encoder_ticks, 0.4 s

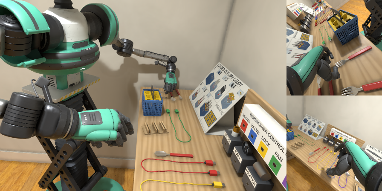R joints 71 97 -82 117 146 -38 -51, 398 -271 270, 6 48 -87, 73 57 37, 46, tips 15 5 125, 15 89 126, 6 43 74, -10 40 66, -22 39 59. L joints -11 58 17 63 97 -89 -96, 284 551 39, -11 -6 -99, -46 89 -1, 17, tips 17 -24 107, 17 -70 107, 6 -43 74, -10 -41 66, -22 -39 60. Torso joints 386. Base. Camera 608 -614 583, -34 83 -43, 91 41 7
2854,3156,1111,3374,3705,1620,1468,46,15,5,125,15,89,126,6,43,74,-10,40,66,-22,39,59,1927,2703,2240,2767,3147,1033,957,17,17,-24,107,17,-70,107,6,-43,74,-10,-41,66,-22,-39,60,386,0,0,2048

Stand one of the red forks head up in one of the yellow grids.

2854,3156,1111,3374,3705,1620,1468,47,15,5,125,15,89,126,6,43,74,-10,40,66,-21,40,59,1993,2679,2182,2695,3122,1047,913,18,17,-24,106,17,-70,107,6,-43,73,-10,-41,66,-21,-39,59,386,0,0,2048
